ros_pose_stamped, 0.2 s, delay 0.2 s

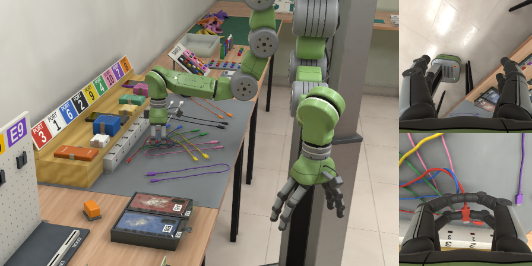R 406 -284 47, 2 7 -100, 21 97 8, 0, tips 18 -6 129, 18 4 129, -18 13 129, -18 -12 127. L 249 578 255, 0 0 -100, 100 10 0, 126, tips 18 74 147, 18 -74 147, -18 -74 147, -18 74 147. Base. Camera 777 1469 893, -26 -87 -41, -96 28 3
right_pose: {position: {x: 0.4058, y: -0.2842, z: 0.0473}, orientation: {x: 0.107, y: 0.994, z: 0.038, w: 0.006}}
right_gripper: {position: 0.0000}
right_thumb: {thumb_x: 0.0182, thumb_y: -0.0055, thumb_z: 0.1287}
right_index: {index_x: 0.0184, index_y: 0.0035, index_z: 0.1287}
right_middle: {middle_x: -0.0184, middle_y: 0.0130, middle_z: 0.1288}
right_ring: {ring_x: -0.0184, ring_y: -0.0119, ring_z: 0.1274}
left_pose: {position: {x: 0.2495, y: 0.5781, z: 0.2550}, orientation: {x: 0.671, y: 0.741, z: 0.000, w: 0.000}}
left_gripper: {position: 0.1261}
left_thumb: {thumb_x: 0.0184, thumb_y: 0.0740, thumb_z: 0.1466}
left_index: {index_x: 0.0184, index_y: -0.0741, index_z: 0.1465}
left_middle: {middle_x: -0.0184, middle_y: -0.0741, middle_z: 0.1465}
left_ring: {ring_x: -0.0184, ring_y: 0.0741, ring_z: 0.1465}
base: {forward: 0.0000, left: 0.0000, turn_left: 0.000}

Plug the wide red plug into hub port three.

right_pose: {position: {x: 0.4370, y: -0.3142, z: 0.0216}, orientation: {x: 0.251, y: 0.966, z: 0.052, w: 0.019}}
right_gripper: {position: 0.0004}
right_thumb: {thumb_x: 0.0184, thumb_y: 0.0120, thumb_z: 0.1148}
right_index: {index_x: 0.0184, index_y: -0.0234, index_z: 0.1050}
right_middle: {middle_x: -0.0184, middle_y: -0.0156, middle_z: 0.1066}
right_ring: {ring_x: -0.0184, ring_y: 0.0155, ring_z: 0.1077}
left_pose: {position: {x: 0.2494, y: 0.5780, z: 0.2550}, orientation: {x: 0.671, y: 0.742, z: 0.000, w: 0.001}}
